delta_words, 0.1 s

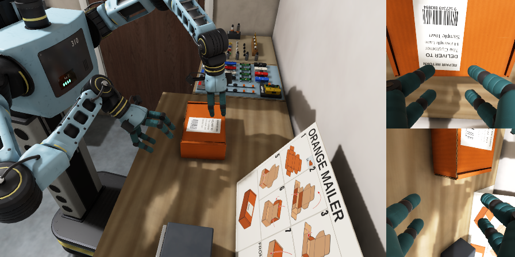R -100 519 548, 69 72 -6, 72 -70 -6, 74, tips 19 -45 131, 19 45 131, -19 45 131, -19 -45 131. L 81 498 674, 12 99 -1, 8 0 100, 40, tips 19 29 131, 19 -27 132, -19 -27 131, -19 28 132. Base. Camera 634, 0 66 75, 100 0 0

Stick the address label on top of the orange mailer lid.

R away 1 tipaway 0 open 1t500499500i500500500m500500500r500500500 L left 31 up 33 away 47 tipright 2 open 18t500507500i500491499m500491500r500508499 B500500500
